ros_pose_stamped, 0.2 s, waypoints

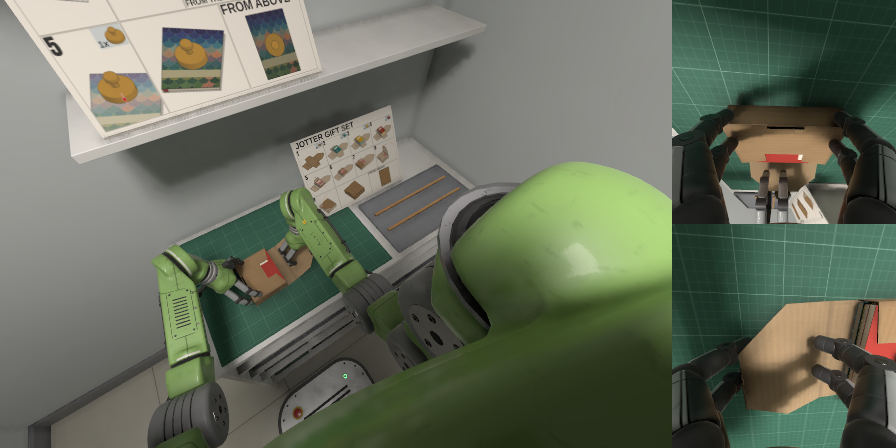R 498 -168 878, 0 8 -100, -6 100 8, 62, tips 18 -39 140, 18 39 140, -18 39 140, -18 -39 140. L 503 31 890, 2 -38 -93, 100 5 0, 112, tips 19 64 147, 18 -64 146, -18 -64 147, -18 64 147. Base. Camera 92 -40 1649, 47 -31 -82, -55 -84 0
right_pose: {position: {x: 0.4979, y: -0.1680, z: 0.8776}, orientation: {x: 0.029, y: -0.999, z: -0.038, w: 0.001}}
right_gripper: {position: 0.0618}
right_thumb: {thumb_x: 0.0185, thumb_y: -0.0389, thumb_z: 0.1402}
right_index: {index_x: 0.0184, index_y: 0.0388, index_z: 0.1399}
right_middle: {middle_x: -0.0184, middle_y: 0.0394, middle_z: 0.1397}
right_ring: {ring_x: -0.0184, ring_y: -0.0392, ring_z: 0.1400}
left_pose: {position: {x: 0.5033, y: 0.0310, z: 0.8896}, orientation: {x: 0.675, y: 0.712, z: -0.134, w: 0.140}}
left_gripper: {position: 0.1116}
left_thumb: {thumb_x: 0.0185, thumb_y: 0.0637, thumb_z: 0.1470}
left_index: {index_x: 0.0184, index_y: -0.0639, index_z: 0.1465}
left_middle: {middle_x: -0.0184, middle_y: -0.0639, middle_z: 0.1470}
left_ring: {ring_x: -0.0184, ring_y: 0.0640, ring_z: 0.1466}
base: {forward: 0.0000, left: 0.0000, turn_left: 0.000}

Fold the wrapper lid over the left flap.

right_pose: {position: {x: 0.4980, y: -0.1505, z: 0.8948}, orientation: {x: 0.029, y: -1.000, z: -0.004, w: -0.001}}
right_thumb: {thumb_x: 0.0185, thumb_y: -0.0385, thumb_z: 0.1410}
right_index: {index_x: 0.0184, index_y: 0.0385, index_z: 0.1399}
right_middle: {middle_x: -0.0184, middle_y: 0.0396, middle_z: 0.1397}
right_ring: {ring_x: -0.0184, ring_y: -0.0384, ring_z: 0.1402}
left_pose: {position: {x: 0.5029, y: 0.0313, z: 0.8853}, orientation: {x: 0.675, y: 0.713, z: -0.131, w: 0.138}}
left_gripper: {position: 0.1114}
left_thumb: {thumb_x: 0.0185, thumb_y: 0.0636, thumb_z: 0.1471}
left_middle: {middle_x: -0.0184, middle_y: -0.0600, middle_z: 0.1485}
left_ring: {ring_x: -0.0184, ring_y: 0.0631, ring_z: 0.1467}
